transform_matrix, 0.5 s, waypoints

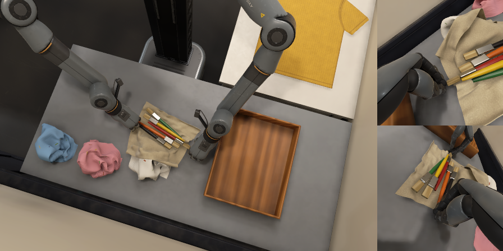R 491 47 20, -3 -9 -100, 34 94 -9, 0, tips 15 41 123, 24 48 124, 6 49 124, -13 50 121. L 532 325 22, -3 -17 -99, -98 19 0, 0, tips 17 -43 123, 24 -54 124, 6 -51 125, -13 -52 121. Base. Camera 670 349 1165, -19 -6 -98, -30 95 0
right matrix: -0.940 0.340 -0.033 0.491 0.341 0.936 -0.087 0.047 0.001 -0.093 -0.996 0.020; gripper: 0.000; thumb: 0.015 0.041 0.123; index: 0.024 0.048 0.124; middle: 0.006 0.049 0.124; ring: -0.013 0.050 0.121
left matrix: -0.190 -0.981 -0.030 0.532 -0.966 0.193 -0.170 0.325 0.172 -0.003 -0.985 0.022; gripper: 0.000; thumb: 0.017 -0.043 0.123; index: 0.024 -0.054 0.124; middle: 0.006 -0.051 0.125; ring: -0.013 -0.052 0.121
base: 0.000 0.000 0.000

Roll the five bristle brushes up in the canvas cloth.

right matrix: -0.940 0.340 -0.025 0.497 0.341 0.937 -0.078 0.064 -0.003 -0.082 -0.997 0.022; thumb: 0.018 0.058 0.117; index: 0.023 0.041 0.121; middle: 0.006 0.044 0.123; ring: -0.013 0.051 0.121
left matrix: -0.191 -0.981 -0.030 0.530 -0.966 0.193 -0.170 0.315 0.173 -0.003 -0.985 0.023; gripper: 0.001; thumb: 0.018 -0.047 0.122; index: 0.024 -0.052 0.124; middle: 0.006 -0.049 0.124
